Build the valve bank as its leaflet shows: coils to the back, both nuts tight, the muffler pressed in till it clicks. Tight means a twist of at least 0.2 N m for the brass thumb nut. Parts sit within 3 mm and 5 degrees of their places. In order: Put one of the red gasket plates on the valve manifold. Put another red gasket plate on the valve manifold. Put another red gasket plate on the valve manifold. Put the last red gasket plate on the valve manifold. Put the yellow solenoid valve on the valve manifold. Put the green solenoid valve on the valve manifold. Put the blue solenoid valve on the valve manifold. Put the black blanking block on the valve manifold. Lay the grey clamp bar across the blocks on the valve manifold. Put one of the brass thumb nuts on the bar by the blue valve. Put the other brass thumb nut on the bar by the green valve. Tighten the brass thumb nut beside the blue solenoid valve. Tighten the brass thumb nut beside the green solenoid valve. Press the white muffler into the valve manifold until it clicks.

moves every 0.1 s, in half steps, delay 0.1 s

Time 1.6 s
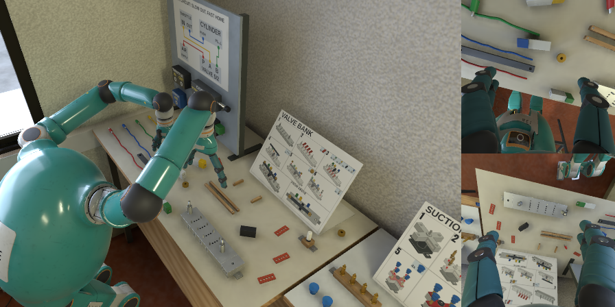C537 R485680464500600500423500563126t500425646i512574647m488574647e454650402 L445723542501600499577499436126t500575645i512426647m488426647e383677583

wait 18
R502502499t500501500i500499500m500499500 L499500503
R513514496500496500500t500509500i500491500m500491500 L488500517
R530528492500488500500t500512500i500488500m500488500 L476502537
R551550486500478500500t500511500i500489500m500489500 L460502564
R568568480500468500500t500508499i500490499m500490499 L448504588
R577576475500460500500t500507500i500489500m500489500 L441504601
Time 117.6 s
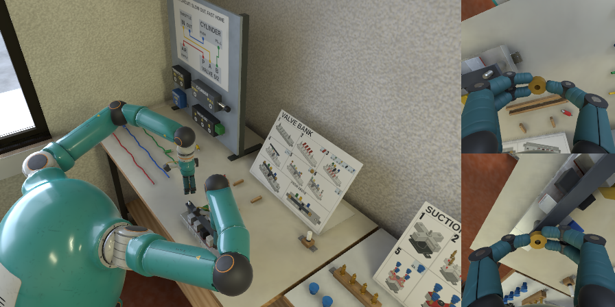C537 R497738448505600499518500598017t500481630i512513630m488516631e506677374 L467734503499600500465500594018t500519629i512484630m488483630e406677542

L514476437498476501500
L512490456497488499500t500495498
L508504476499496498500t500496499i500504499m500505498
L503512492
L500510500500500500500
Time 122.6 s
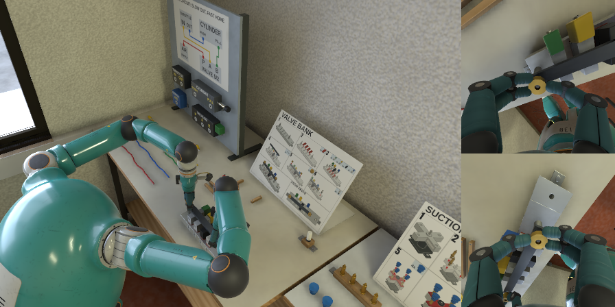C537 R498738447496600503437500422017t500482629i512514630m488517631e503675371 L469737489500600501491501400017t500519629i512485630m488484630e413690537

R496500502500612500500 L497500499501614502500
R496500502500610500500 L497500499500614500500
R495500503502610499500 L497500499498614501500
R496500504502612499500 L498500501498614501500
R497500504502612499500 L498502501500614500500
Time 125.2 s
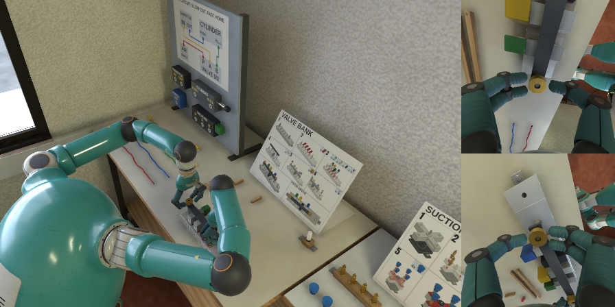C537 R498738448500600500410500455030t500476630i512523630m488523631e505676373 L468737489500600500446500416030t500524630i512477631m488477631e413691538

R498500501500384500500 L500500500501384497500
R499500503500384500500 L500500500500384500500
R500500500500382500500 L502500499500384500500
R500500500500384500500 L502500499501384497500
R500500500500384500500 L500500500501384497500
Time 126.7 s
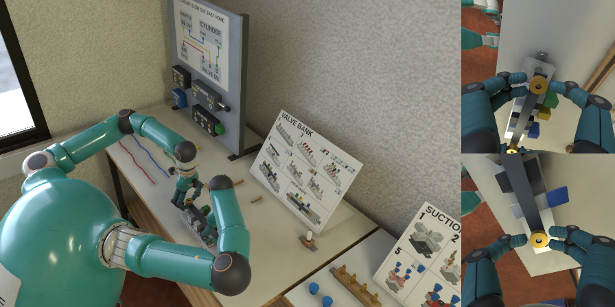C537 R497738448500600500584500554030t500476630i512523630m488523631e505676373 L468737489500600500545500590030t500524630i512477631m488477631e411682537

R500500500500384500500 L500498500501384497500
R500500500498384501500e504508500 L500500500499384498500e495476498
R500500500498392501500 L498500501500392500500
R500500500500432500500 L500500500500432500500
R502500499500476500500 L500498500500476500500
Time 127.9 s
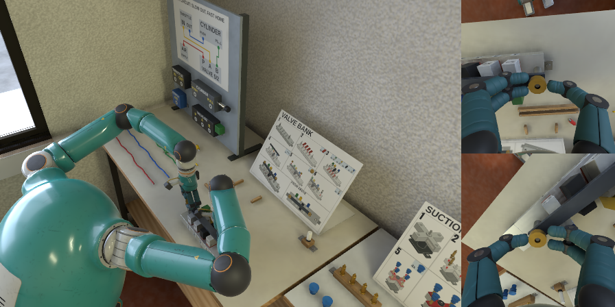C537 R498738447500600500505500600024t500479630i512520631m488520631e505676373 L468737489500600500453500588022t500519630i512481631m488480631e410677536

R500500500500510500500i500495500m500495500 L500502500500510500500t500503500i500505500m500505500
R501500502500516500500t500498499i500495500m500495500 L500502500500516500500i500505499m500500499
R500500500500528500500i500495500m500500499 L500500500500528500500t500500499i500501499m500501499
R498500501500562500500t500502499i500499499m500499499 L500500500500562500500t500497498i500502498m500503498
R499500498500596500500t500504499i500498499m500497499 L501500502500596500500t500494497i500504498m500505498
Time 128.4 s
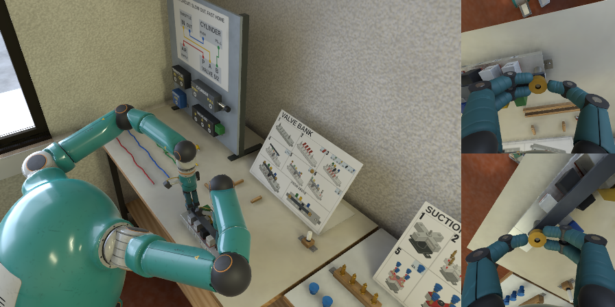C537 R498738448500600500524500597021t500477630i512514631m488516631e505676373 L469737489500600500471500596021t500521630i512484631m488483631e411678537

R500500500500612500500t500507498i500497498m500494498 L501500502499612503500t500495498
R500500500500616500500t500507497i500496497m500493497 L500500500499616503500t500495498
R499500498500616500500i500495497 L500500500500616500500t500495498i500505498
R499500498500616500500t500506497i500494497m500492496 L500500500500616500500t500494497i500506497m500505498
R497500499500616500500t500506498m500492497 L501500497500616500500
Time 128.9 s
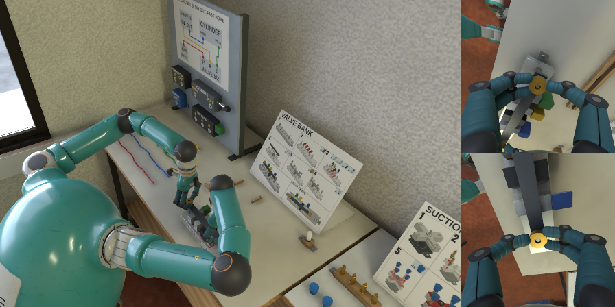C537 R498738448500600500596500528017t500481629i512514630m488516631e505676373 L469737489500600500568500573018t500520629i512485630m488484630e411683537

R497500499500616500500 L501500497498616501500t500493497m500506498
R497500499500614500500 L499500498498616501500
R496500500500616500500 L499500498500616500500
R496500500500616500500 L499500498500616500500
R496500500500614500500 L499500498500616500500
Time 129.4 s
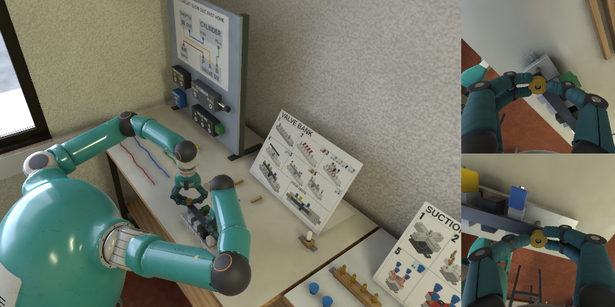C537 R498738448500600500570500429017t500481629i512514631m488516631e505676373 L469737489500600500597500475018t500519629i512485630m488484630e412687538

R496500500500614500500 L499500498500616500500
R494500501500616500500e504506500 L499500498501616502500
R495500503502616499500 L497500499499616503500
R495500503502616499500 L497500499498616501500
R495500503500614500500 L497500499498614501500
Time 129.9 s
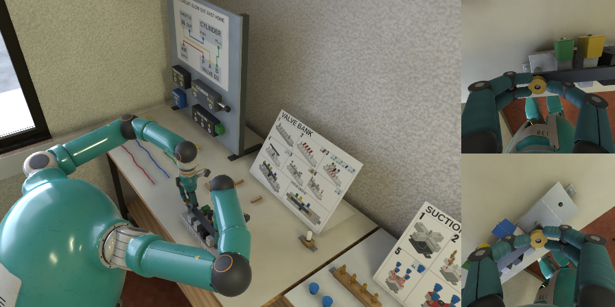C537 R498738447500600500471500404017t500481629i512514631m488516631e505676373 L469737489500600500523500403018t500519629i512485630m488484630e413690538

R496500504500614500500 L497500499500616500500
R496500504502616499500 L497500499500618500500
R496500506502616499500 L497500499500616500500
R496500506502616499500 L498500501498616501500
R498500505502614499500 L498500501499616503500
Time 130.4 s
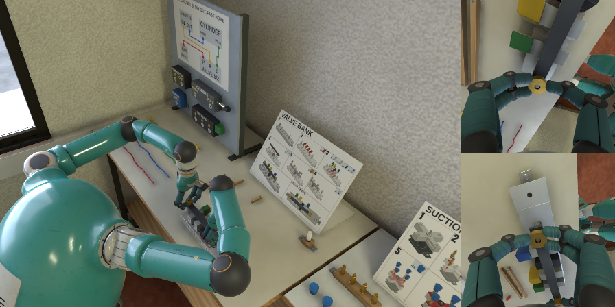C537 R498738447500600499402500479017t500481629i512514631m488515631e504676373 L469737489500600500426500433017t500519629i512484630m488484631e413692538

R498500505502616499500 L498500501501616502500
R500500504502616499500 L498500501500616500500
R500500504502616499500 L498500501498616501500
R500500504500606500500 L499500503498608501500
R502500504500566500500 L501500502500568500500
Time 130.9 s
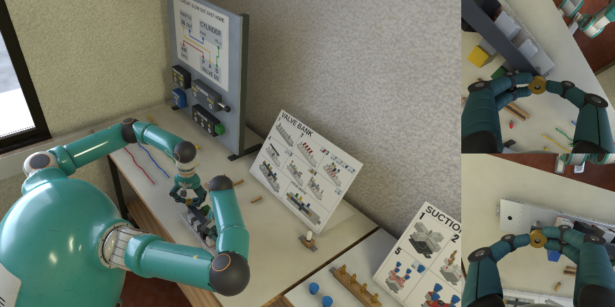C537 R497738447500600500435500576017t500480629i512513631m488515631e504675373 L468737489500600500406500533017t500519629i512485630m488484631e413693538

R502500504500524500500 L500500500500524500500
L500500500t500495498i500506498
Lt500496499i500505499m500505498
Rt500505498i500496498m500495498 Lt500497499i500503499m500503498
Rt500502499i500498499m500498499 Lt500499499i500501499m500501499
R502500504502496499500t500499500i500501500m500501500 L500500500500496500500t500500499i500499499m500499500
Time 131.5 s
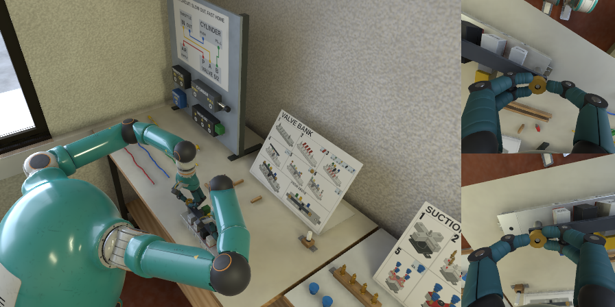C537 R497738447500600500451500587017t500480630i512513631m488515631e505676373 L468737489500600500414500551018t500520630i512485631m488484631e413694538

R504500503502488499500t500498500i500502500m500502500 L500500500500490500500t500502499i500498499m500498500
R503500501500476500500t500497500i500504500m500503500 L500500500500476500500t500503500i500497500m500497500
R501500502500440500500t500496501i500505500m500504500 L500500500500440500500t500504500i500496500m500496500
R501500502500404500500t500496500i500509500m500507500 L500500500502404499500i500495500m500495500
R500500500500388500500t500499500i500507500 L500500500502388499500t500501500
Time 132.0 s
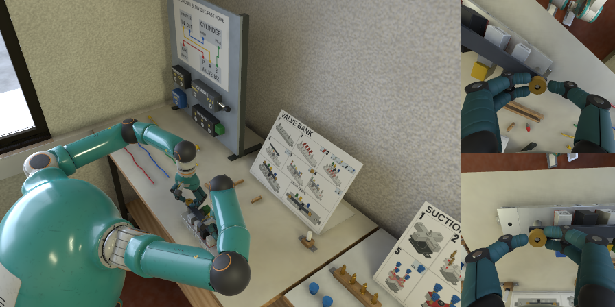C537 R498738448500600500426500567025t500476630i512518631m488519631e505676373 L468737489500600500402500521026t500524629i512481630m488480631e413693538

R500500500500386500500i500504500m500503499 L500500500500384500500i500497500
R500500500500384500500 L501500502500382500500
R500500500498386501500 L500500500502384499500
R500500500498386501500 L500500500502384499500
R500500500500384500500 L500500500501382497500
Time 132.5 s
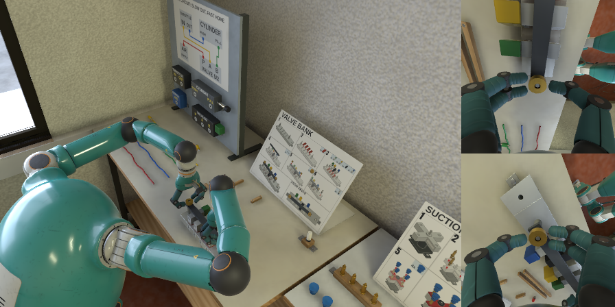C537 R498738448500600500406500467030t500475630i512523631m488523630e505676373 L468737489500600500436500423030t500524629i512477630m488477631e413691538

R500500500500384500500 L500500500501382497500
R498500501500384500500 L499500498500384500500
R499500503500386500500 L502500499500384500500
R500500500500386500500 L503500501502382499500
R500500500500386500500 L500500500502384499500
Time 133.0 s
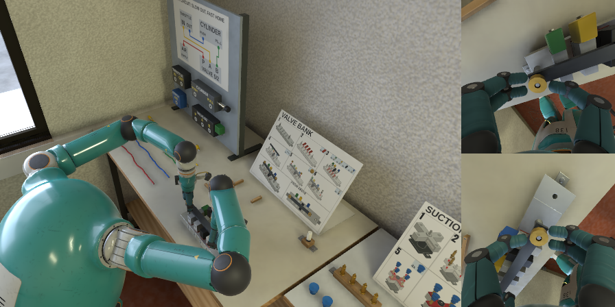C537 R498738448500600500484500401030t500475630i512523631m488523630e505676373 L469737489500600500539500408030t500524629i512477630m488477631e413689538

R500500500500386500500 L500500500502384499500
R500502500498384501500 L500500500499384498500
R499500498498384501500 L500500500499382498500
R500500500501386502500 L501500502502384499500
R500500500501384502500 L501500502502382499500e498478496
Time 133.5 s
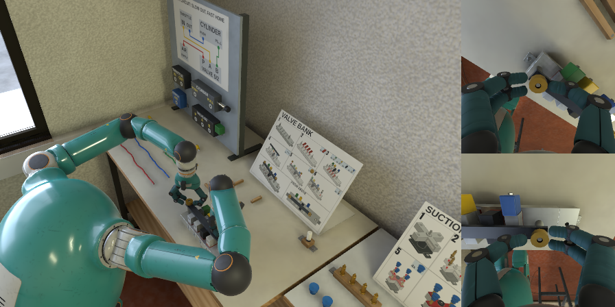C537 R497738448500600500579500439030t500475630i512523631m488523630e505676373 L469737489500600500600500491030t500524629i512477630m488477631e412687538

R500500500500384500500 L500500500500382500500
R500500500500386500500 L500500500500384500500
R499500498500384500500 L500500500502382499500
R499500498500384500500 L500500500502382499500
R500500500500384500500 L498500501500384500500
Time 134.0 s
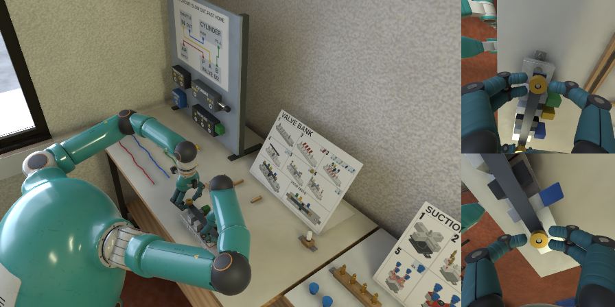C537 R497738448500600500591500541030t500475630i512523631m488523630e505675373 L469737489500600500553500585030t500524629i512477630m488477631e412682537

R500500500500384500500 L498500501499384498500
R502500499500386500500 L500500500501384497500
R500500500498394501500 L500500500502392499500
R500500500498432501500 L500498500500430500500
R500500500500476500500
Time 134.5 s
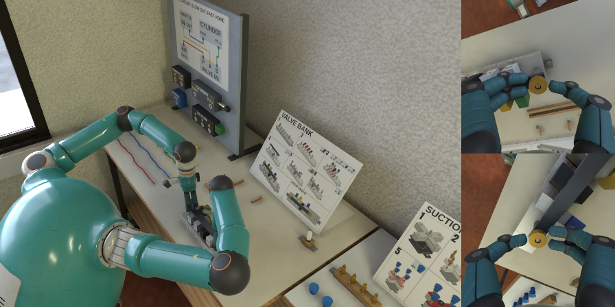C537 R497738448500600500514500599030t500475630i512523631m488523630e505676373 L468737489500600500456500590030t500524629i512477630m488477631e411678537

hold
R500500500 L500500500500500500500
hold
Rt500506500i500496500m500496500 Lt500495500i500504500m500504500
R500500500500502500500t500507500i500495500m500495500 L500500500500502500500t500494500i500505500m500505500
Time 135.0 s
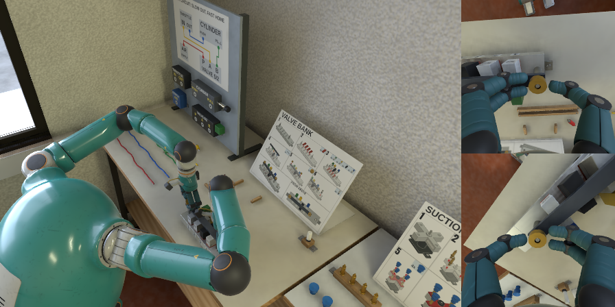C537 R498738448500600500510500600029t500476630i512522631m488522630e505675373 L469737489500600500451500587028t500523629i512478630m488477631e411678537

R500500500500504500500i500495500 L500500500500506500500m500505500
R500500500500506500500t500499499i500495500m500495500 L500500500500508500500t500499500i500505500m500505500
R501500502500510500500t500498499i500495500m500495500 L500500500500508500500t500503500i500505500m500505500
R501500502500516500500i500495500m500500501 L500500500500516500500i500505500m500501500
R500500500500528500500i500495500m500501500 L500502500500530500500i500502500
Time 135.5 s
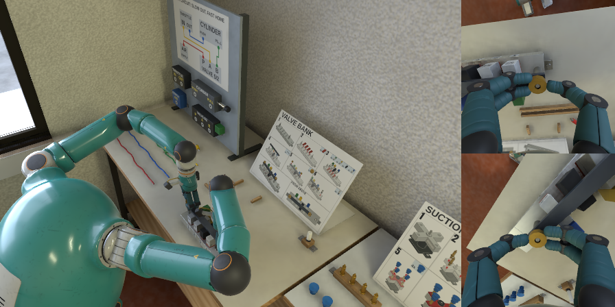C537 R498739448500600500518500598021t500478630i512515631m488516631e505676373 L469737489500600500459500591021t500522630i512484631m488483631e411679537

R499500498500562500500i500495500 L501502502500562500500t500497499i500501499m500502499
R500500500500596500500t500503499i500499499m500497499 L501500502498596501500t500494498i500503498m500504498
R500500500500612500500t500505498i500498498m500495498 L501500502499612503500
R502500499500614500500t500507497i500497497m500494497e502506499 L500500500500616500500t500495498i500505498m500504498
R502500499499614498500i500496497m500494497 L500500500500616500500i500505498m500505498
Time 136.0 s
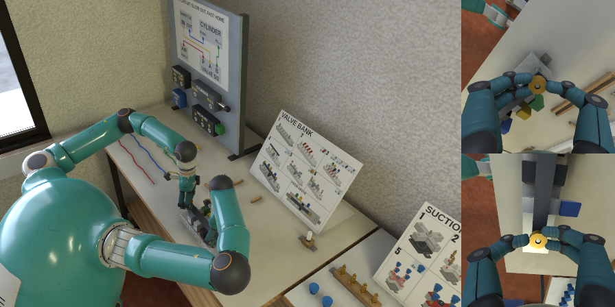C537 R497739448499600500585500553018t500480629i512513630m488516630e505676373 L469737489500600500541500591017t500519629i512484630m488484630e411683537

R500500500499616498500 L500500500500616500500t500496498
R499500498500614500500m500494498 L500500500500614500500
R499500498500614500500 L499500498498616501500
R497498499500614500500 L499500498499616503500
R497500499502616499500 L500500500500616500500
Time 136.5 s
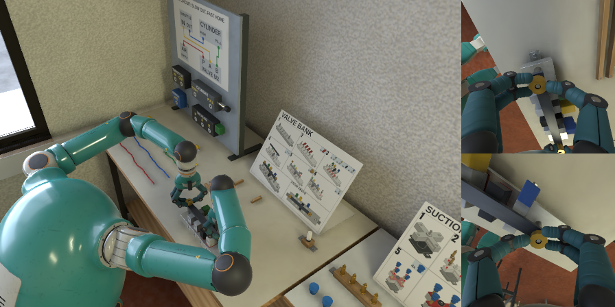C537 R498739448500600500588500452017t500481628i512513630m488517631e505677373 L469738489500600500600500508017t500519629i512485630m488485630e412686538

R497500499502616499500 L500500500500616500500
R496498500500614500500 L499500498500614500500
R496500500500614500500 L499500498498614501500
R496500500500614500500 L499500498498616501500
R494498501500616500500 L499500498498616501500
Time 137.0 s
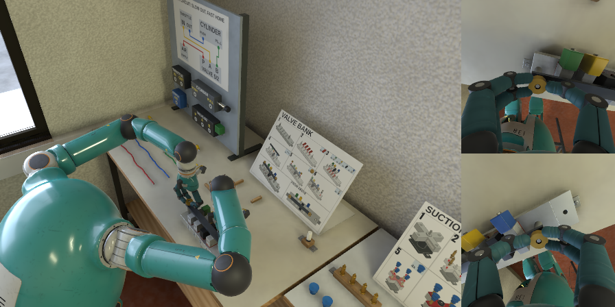C537 R498739447500600500499500400017t500481628i512513630m488516631e505676373 L469738489500600500554500416016t500519628i512485630m488485630e413689538

R495500503502614499500 L499500498500616500500
R495500503502614499500 L499500498500616500500
R495498503502616499500 L499500498500616500500
R496500504500616500500 L499500498499616503500
R496500504500614500500 L499500498499616503500
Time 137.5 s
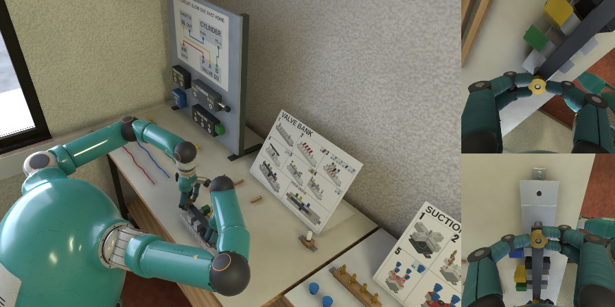C537 R498739447500600500412500453017t500481628i512513630m488516630e504675373 L469738489500600500452500412017t500519628i512485630m488485630e413691538

R498498505502614499500 L500500500498616501500
R498498505502614499500 L500500500498616501500
R498500505500616500500 L500500500500618500500
R500500504500616500500 L500500500500616500500
R500498504502614499500 L500500500498616501500
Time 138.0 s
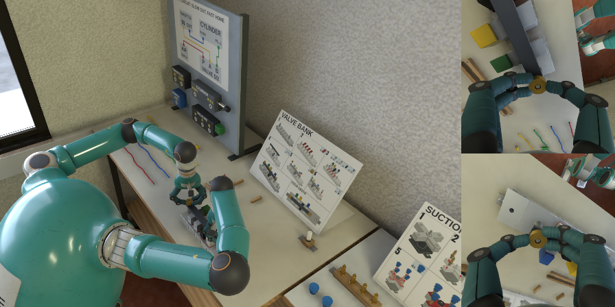C537 R498739447500600500416500555017t500480629i512513630m488515630e504675373 L469738489500600500400500501017t500519629i512485630m488485630e413693538

R500498504502606499500 L500500500499608503500
R502498504500566500500 L500500500501568502500
R502498504500524500500
L500500500500504500500
hold
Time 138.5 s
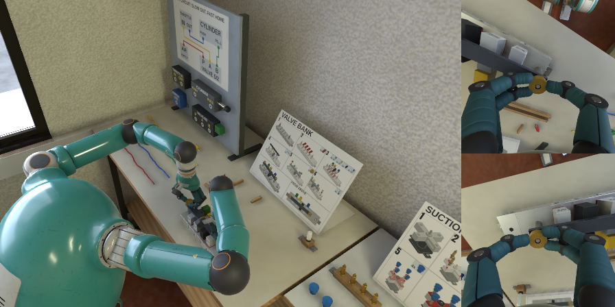C537 R497739447500600500454500589017t500480629i512513630m488515630e504675373 L469738489500600500414500551017t500519629i512485630m488485630e413694537

R502500504500500500500
hold
hold
R500500500500500500500
hold
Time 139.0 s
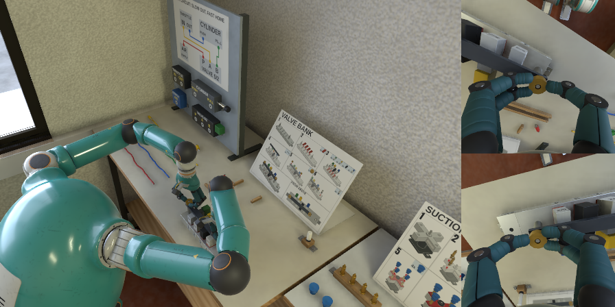C537 R497739447500600500455500589017t500480629i512513630m488515630e504675373 L469738489500600500414500551017t500519629i512485630m488485630e413694538

hold
Rt500506498i500497499m500495497
Rt500505498m500496498 Lm500503498
R501500502500498500500t500502499i500499499m500498499 Lt500498499i500502499m500501499
R502498504500496500500t500499500i500501500m500501500 L500500500500498500500t500501500i500499500m500499500
R502498504500490500500t500498500i500502500m500502500 L500500500500490500500t500502500i500498500m500498500
R502500504502480499500t500497500i500503500m500503500 L500500500500480500500t500503500i500497500m500497500
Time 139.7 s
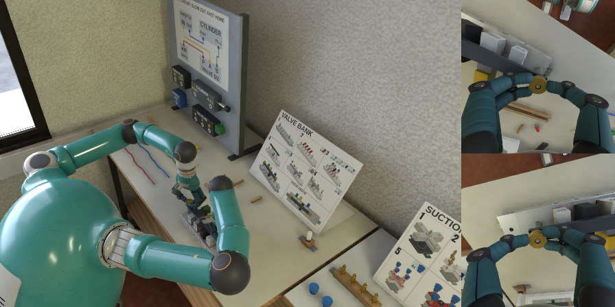C537 R497739447500600499452501588019t500479629i512513630m488516630e505676373 L469738489500600500413500549018t500520629i512484630m488484630e413694538

R501500502500448500500t500496500i500504500m500504500 L500500500500448500500t500504500i500496500m500496500
R502500499500410500500t500495500i500509500m500506500 L500500500500410500500t500505500i500493500m500494500
R502500499501390502500t500498500 L500500500502390499500t500502500
R500500500498386501500t500501500 L499500498502386499500
R500500500498386501500i500502500 L499500498501384497500t500499501i500499500
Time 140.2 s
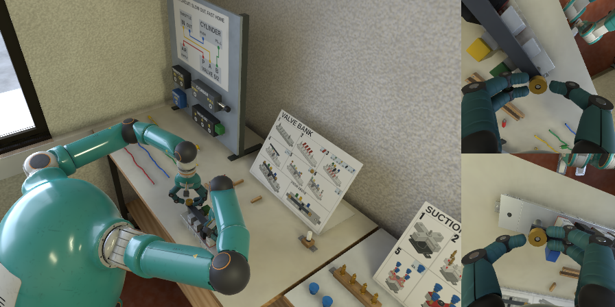C537 R498739448500600500407500537031t500474629i512522630m488522630e505675373 L468738489500600500402500482030t500525629i512477630m488478630e413693537

R500500500500384500500 L501500502501382497500
R500500500500384500500 L501498502500382500500
R498500501500384500500 L500498500500384500500
R500500500500384500500 L500500500502384499500
R500500500500384500500 L500502500502382499500
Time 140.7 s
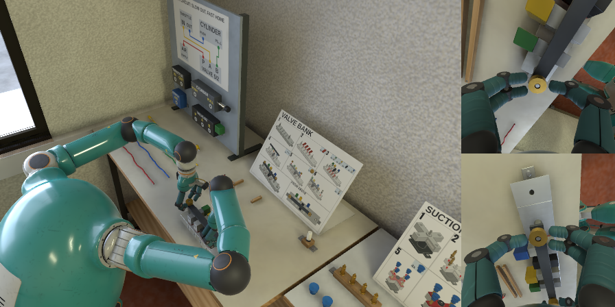C537 R498739448500600500424500435030t500476629i512523630m488523630e504675373 L469737489500600500470500404030t500524630i512477630m488477630e413691538

R500500500500384500500 L500500500500382500500
R500500500498384501500 L502500499499384498500
R500500500498384501500 L502500499501384497500
R500500500500384500500 L500500500502384499500
R500500500500384500500 L500500500500384500500
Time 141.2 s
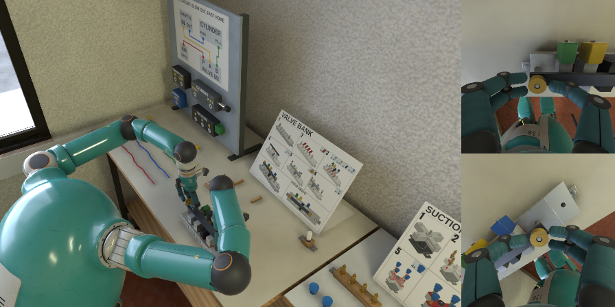C537 R498739448500600500521500402030t500476629i512523630m488523630e505676373 L469738489500600500571500430030t500524630i512477630m488477630e413689538

R498500501500386500500 L500500500500384500500
R498500501501384502500 L500500500502382499500
R500500500500384500500 L501500502502382499500
R501500497500384500500 L498500501500384500500
R500500500498384501500 L498500501500384500500e496480500
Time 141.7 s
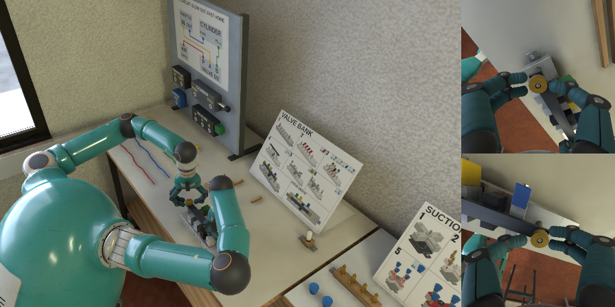C537 R498739448500600500596500472030t500476629i512523630m488523630e504675373 L469738489500600500595500530030t500524630i512477630m488477630e412686538

R500500500498384501500 L500500500502382499500
R500500500500384500500 L501500502502384499500
R499500498500384500500 L500500500499384498500
R500500500500384500500 L498500501500384500500
R500500500499386503500 L500498500500384500500
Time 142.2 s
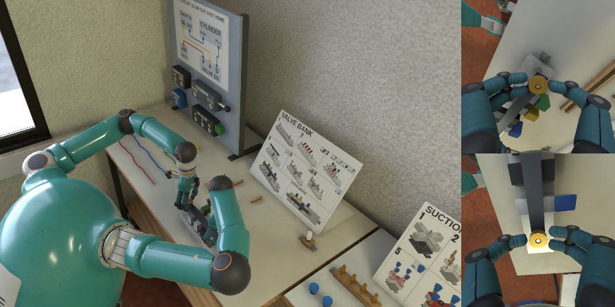C537 R497739448500600500569500572030t500476629i512523630m488523630e504675373 L469738489500600500517500598030t500524630i512477630m488477630e411682537

R502500499498388501500 L500500500502386499500
R500500500500422500500 L500500500502422499500
R500500500500468500500 L500500500500470500500
R500500500500494500500
hold
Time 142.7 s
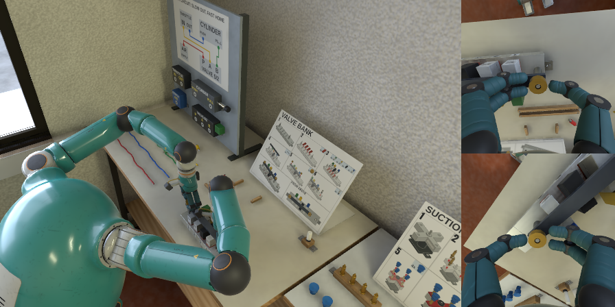C537 R498739448500600500509500600030t500476629i512523630m488523630e505675373 L469738489500600500452500588030t500524630i512477630m488477630e411679537

Rt500503500i500498500m500498500 Lt500497500i500502500m500502500
R500500500500502500500t500505500i500495500m500495500 L500500500500502500500t500494500i500505500m500505500
R500500500500504500500 L500500500500504500500
R500500500500506500500t500501500i500495500m500495500 L500500500500506500500i500505500m500505500
R500500500500508500500t500498500i500495500m500495500 L500500500500508500500t500502499i500505500m500505500
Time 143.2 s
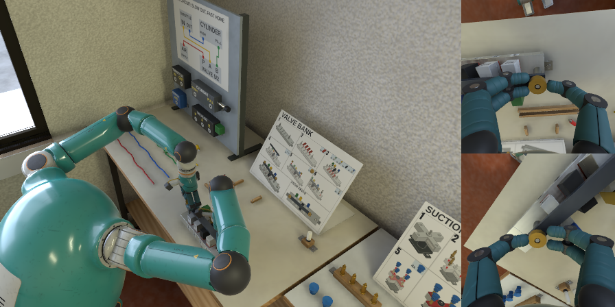C537 R498739448500600500512500599023t500479629i512519630m488519630e504675373 L468738489500600500454500589021t500520630i512481630m488481630e411680537

R500500500500514500500i500495500m500495500 L500500500500514500500i500505500m500505500
R500500500500524500500i500495500m500498500 L500500500500524500500t500500499i500500499m500500499
R500500500500556500500i500495500m500501500 L500500500500556500500t500497499i500502499m500501499
R500500500500590500500t500502500i500500499m500499500 L500500500500592500500t500494498i500503498m500503498
R500500500500608500500t500505499i500499499m500497499 L500500500498610501500t500494497i500504498m500504498
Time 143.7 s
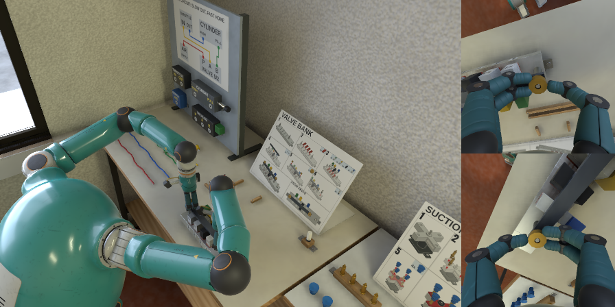C537 R498739448500600500544500590021t500477629i512513631m488516631e505675373 L469738489500600500486500599019t500520629i512483630m488484630e411681537

R499500498500614500500t500507498i500497498m500494498 L500500500498614501500t500494498i500505498m500506498
R499500498500614500500t500507497i500496498m500494497 L500500500500614500500t500494498i500505498
R500500500500616500500t500507497i500494497m500492497e502504499 L499500498500616500500
R500500500500616500500 L499500498500616500500i500505498
R499500498499614498500 L499500498500614500500
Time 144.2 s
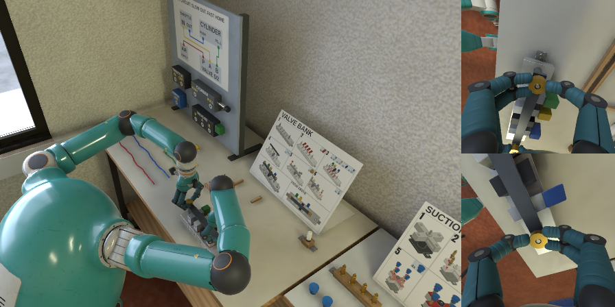C537 R498739448499600500600501506017t500480629i512513630m488516631e505676373 L469738489500600500580500560016t500518629i512485630m488485630e412685538

R497500499499614498500 L499500498500614500500
R497500499502614499500 L499500498499616503500
R496500500502614499500 L499500498499614503500
R496500500500616500500 L499500498500616500500
R496500500500614500500 L500500500500616500500
